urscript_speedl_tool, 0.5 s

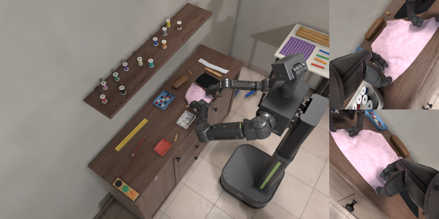R 236 1667 1223, -1 100 1, -88 -1 48, 26, tips 12 20 104, 20 58 105, 5 58 105, -8 34 55, -18 33 50. L 115 1667 1104, -1 100 0, 50 1 -86, 25, tips 13 -21 104, 20 -58 105, 5 -59 105, -8 -34 55, -18 -33 50. Base. Camera 1903, -6 83 55, 100 7 0

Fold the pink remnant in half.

speedl(in_tool([0.000, 0.001, 0.000, 0.00, 0.00, 0.00]), a=5) # right
rq_move(237) # right
set_thumb([0.000, 0.012, -0.002]) # right
set_index([-0.001, -0.010, -0.003]) # right
set_middle([0.000, -0.010, -0.003]) # right
set_ring([0.000, 0.000, -0.007]) # right
set_little([0.000, 0.002, -0.007]) # right
speedl(in_tool([0.000, 0.000, 0.001, 0.00, 0.00, 0.00]), a=5) # left
rq_move(242) # left
set_thumb([0.001, -0.016, -0.004]) # left
set_index([-0.001, 0.010, -0.002]) # left
set_middle([0.000, 0.009, -0.003]) # left
set_ring([0.000, 0.000, -0.007]) # left
set_little([0.003, -0.001, -0.008]) # left
set_base([0.000, 0.000, 0.000])
